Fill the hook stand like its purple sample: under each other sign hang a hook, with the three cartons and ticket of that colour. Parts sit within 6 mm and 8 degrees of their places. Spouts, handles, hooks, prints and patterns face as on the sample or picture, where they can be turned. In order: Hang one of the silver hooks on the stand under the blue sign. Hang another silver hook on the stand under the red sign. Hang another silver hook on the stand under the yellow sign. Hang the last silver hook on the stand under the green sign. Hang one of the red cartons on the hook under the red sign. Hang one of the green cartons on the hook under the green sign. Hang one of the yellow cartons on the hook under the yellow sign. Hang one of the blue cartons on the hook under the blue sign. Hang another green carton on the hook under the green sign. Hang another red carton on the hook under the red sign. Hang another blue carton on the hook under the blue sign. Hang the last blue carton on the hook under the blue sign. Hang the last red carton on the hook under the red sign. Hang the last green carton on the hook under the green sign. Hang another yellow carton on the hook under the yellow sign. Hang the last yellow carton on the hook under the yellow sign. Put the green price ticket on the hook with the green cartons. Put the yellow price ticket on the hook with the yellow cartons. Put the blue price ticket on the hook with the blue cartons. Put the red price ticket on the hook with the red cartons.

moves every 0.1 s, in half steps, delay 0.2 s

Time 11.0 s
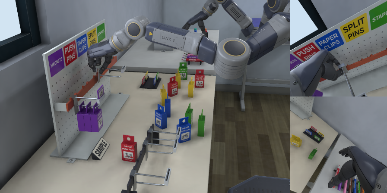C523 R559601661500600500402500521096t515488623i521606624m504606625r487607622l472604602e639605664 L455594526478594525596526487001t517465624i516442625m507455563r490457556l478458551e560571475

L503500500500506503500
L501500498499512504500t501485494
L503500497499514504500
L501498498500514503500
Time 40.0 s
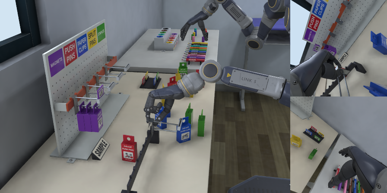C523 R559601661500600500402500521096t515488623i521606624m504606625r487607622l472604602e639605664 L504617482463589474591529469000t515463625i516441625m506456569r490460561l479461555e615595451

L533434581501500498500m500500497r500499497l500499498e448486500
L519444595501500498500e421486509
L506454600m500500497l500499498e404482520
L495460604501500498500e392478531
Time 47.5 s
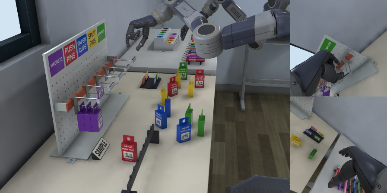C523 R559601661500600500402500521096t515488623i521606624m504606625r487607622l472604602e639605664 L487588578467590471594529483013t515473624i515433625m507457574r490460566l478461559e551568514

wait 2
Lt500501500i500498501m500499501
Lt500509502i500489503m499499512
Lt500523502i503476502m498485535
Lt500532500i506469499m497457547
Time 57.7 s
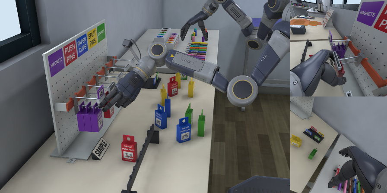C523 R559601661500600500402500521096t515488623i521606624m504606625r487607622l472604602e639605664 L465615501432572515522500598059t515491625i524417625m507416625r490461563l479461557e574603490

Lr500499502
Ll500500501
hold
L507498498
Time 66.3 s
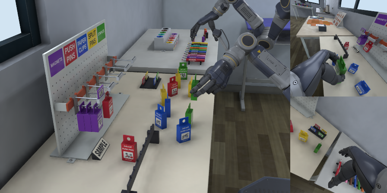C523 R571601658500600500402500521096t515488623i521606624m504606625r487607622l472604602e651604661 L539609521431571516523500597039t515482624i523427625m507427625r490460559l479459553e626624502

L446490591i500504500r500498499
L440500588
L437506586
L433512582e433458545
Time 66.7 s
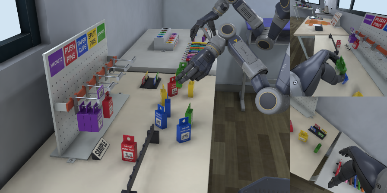C523 R571601659500600500402500521096t515488623i521606624m504606625r487607622l472604602e651604661 L526607542431571515522500598039t515482624i524427626m507427625r490458557l478458552e601616507

L429516576
L425520573
L422524567
L422524557502500501500
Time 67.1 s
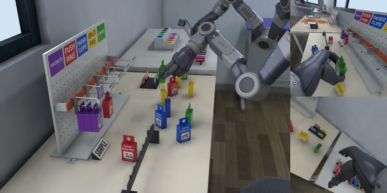C523 R571602659500600500402500521096t515488623i521606624m504606625r487607622l472604602e651605661 L511610559431571515522500598039t515482624i524427626m507427625r490458557l478459552e588607518

L424524546
L434520531
L449516517
L472508505
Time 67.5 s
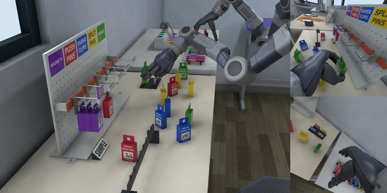C523 R571602659500600500402500521096t515488623i521606624m504606625r487607622l472604602e651605661 L494615570431571515521500598039t515482624i524427626m507427625r490458557l478459552e581597529

L491502498
hold
L501500496
L498500499
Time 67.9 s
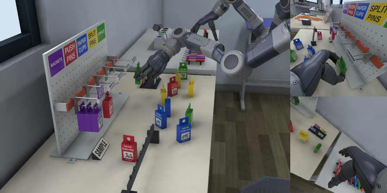C523 R571601659500600500402500521096t515488623i521606624m504606625r487607622l472604602e651605661 L491616571431571515521500598039t515482624i524427626m507427625r490458557l478459552e580595531

L483502501
L469502502499498502500
L472500502
L480500502
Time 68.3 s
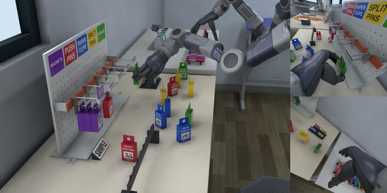C523 R571601659500600500402500521096t515488623i521606624m504606625r487607622l472604602e651605661 L487617572430570514521500598039t515482624i524427626m507427625r490458557l478459552e579592533

L484502500
L484502500
L486504501
L487502502t501494499i500503499m499503499
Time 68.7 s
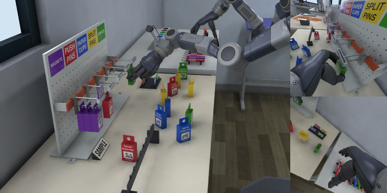C523 R571601659500600500402500521096t515488623i521606624m504606625r487607622l472604602e651605661 L482618573430570514521501598039t515482624i524427626m507427625r490458557l478459552e577588536

L496502499t500498500i500501500m500501500
L501500498t500501500i500499500m500499500
L503500497t500502500i500498500m500498500
Lt500503500i500496500m500496500
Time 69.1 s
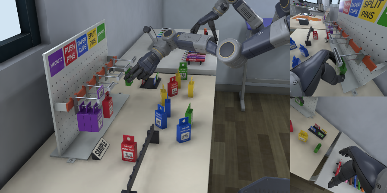C523 R571602659500600500402500521096t515488623i521606624m504606625r487607622l472604602e651605661 L480619573430570514521501598041t515483625i524427626m507427626r490458557l478459552e577586538

Lt500504500i500495500m500496500
Lt500507500i500491500m500491500r500502503l500500502
Lt500505500r500502504l500502505
Lr500503504l500501504
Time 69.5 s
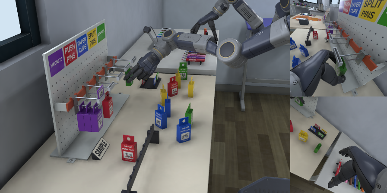C523 R571602659500600500402500521096t515488623i521606624m504606625r487607622l472604602e651605661 L480619573430570514521501598051t515487625i524420626m507421626r490458558l478459552e577586538

Lr500500505l500500503
Lr500500504l500500502
Lr500499503
L508498497500498500500r500500502
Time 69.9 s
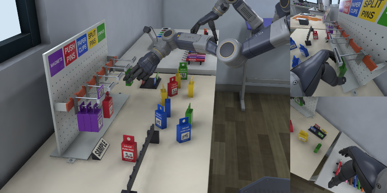C523 R571602659500600500402500521096t515488623i521606624m504606625r487607622l472604602e651605661 L480619573430570514521501598059t515490625i524416626m506416625r490460564l478460557e577586538

L526496494500496500500l501500501
L550490490500494500500
L569486488500488500500e511532478
L581482488500484500500l500501501
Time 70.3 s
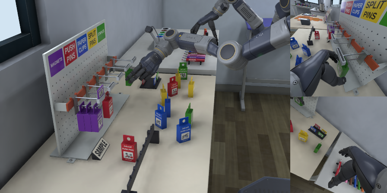C523 R571602659500600500402500521096t515488623i521606624m504606625r487607622l472604602e651605661 L486618573430570512518501598059t515490625i524416626m506416625r490460566l479460558e578590535

L591482489500482500500
L597486488501482498500
L600490488501480498500
L593494487500480500500e533530507
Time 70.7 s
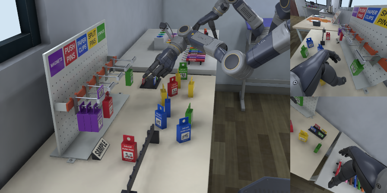C523 R571602659500600500402500521096t515488623i521606624m504606625r487607622l472604602e651605662 L505614570429570504506500600059t515490625i524416626m506416625r490460566l479461559e583597532

L577498490500484500500e551536523
L563502491500488500500e575542538
L553512487498490499500e572536533
L540520487498492499500e549524516
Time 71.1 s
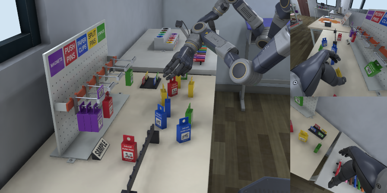C523 R571601659500600500402500521096t515488623i521606624m504606625r487607622l472604602e651604662 L522614568429571496494499600059t515490625i524416626m506416625r490460566l478461559e594606536

L523516491e526514504
L510508495
hold
hold
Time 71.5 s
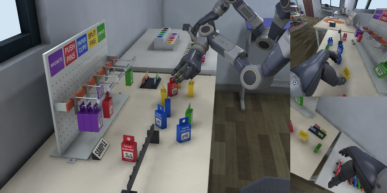C523 R571602659500600500402500521096t515488623i521606624m504606625r487607622l472604602e651605661 L527617566430571494491500600059t515490625i524416626m506416625r490460566l478461559e601610538

hold
hold
L490518497e506500505
L478540495e512502508
L473554495
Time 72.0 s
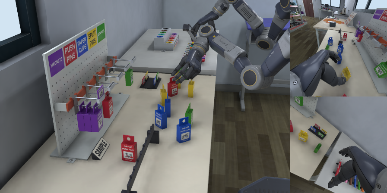C523 R571601659500600500402500521096t515488623i521606624m504606625r487607622l472604602e651604661 L526619566430571493491500600059t515490625i524416626m506416625r490460566l478461559e602610538

L471558497
L471558494502500501500
L474554494t500496500i500504500m500504500
L478544495t500495500m500505500
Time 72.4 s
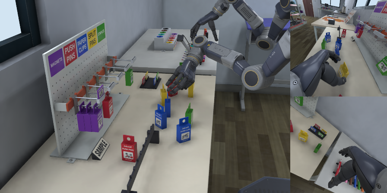C523 R571602659500600500402500521096t515488623i521606624m504606625r487607622l472604602e651604661 L520631565430571493491500600059t515490625i524416626m506416625r490460566l478461559e602610539

L484532497i500505500m500505500
L493516496t500496500i500505500m500505500
Lt500496500i500505500m500505500
L501498498t500496500i500506500m500505500
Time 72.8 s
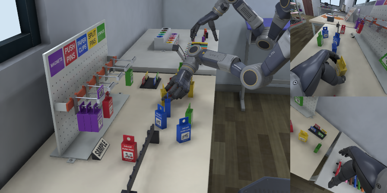C523 R571602659500600500402500521096t515488623i521606624m504606625r487607622l472604602e651604661 L516639565430571493491500600048t515485625i524422626m506422625r490460566l478461559e601609539

Lt500496500i500506500m500505500
Lt500496500i500506500m500505500
Lt500499500i500501500m500501500
L501496498t501494499i499502499m500502499r500500499l500500499
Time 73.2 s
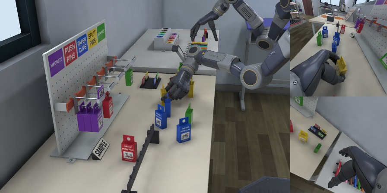C523 R571602659500600500402500521096t515488623i521606624m504606625r487607622l472604602e651604661 L516639565430571494491500600040t515483625i524428626m506428626r490460566l478461559e601609539

L500486497t501491499i499503499m500502499r500500497l501500497
L498472496m500503499
L485460493500506500500i500505499m500504499r500500497l501499497
L468450488500512500500t500492499r500500497
L447448476500516500500r500500497l500500498
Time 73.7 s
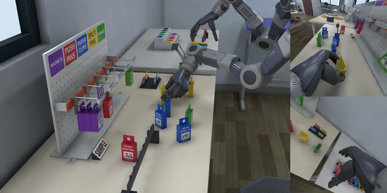C523 R571602659500600500402500521096t515488623i521606624m504606625r487607622l472604602e651604661 L515635565430571494491500600039t515482625i524427625m506427625r490460563l479461557e600608539

L432448466500520500500r500500497l500500498
L427452456500522500500
L429456447500522503500
L440460441500520503500r500499498l500499499
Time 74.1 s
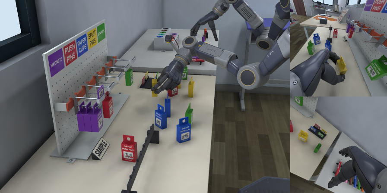C523 R571602659500600500402500521096t515488623i521606624m504606625r487607622l472604602e651604661 L503624560430571503505500600039t515482625i524428625m507427625r490460560l479460554e595607534

L449468440500518500500
L455482457500514500500
L461496477t501492499r499499499
L478502492
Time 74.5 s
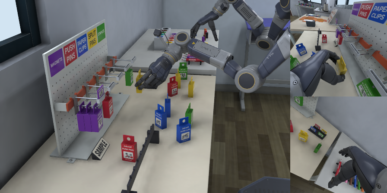C523 R571601659500600500402500521096t515488623i521606624m504606625r487607622l472604602e651604661 L489617548431571513519500598039t515482625i524428625m507427625r490459558l479459553e592607528

L494498498502502501500
hold
hold
hold
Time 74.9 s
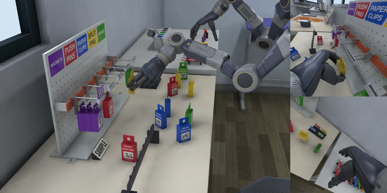C523 R571602659500600500402500521096t515488623i521606624m504606625r487607622l472604602e651604661 L485617547431571516522499598039t515482625i524428625m507427625r490459558l478459553e590606528

L501500498
L492500501498500499500
L475500502500498497500
L469500502500498497500
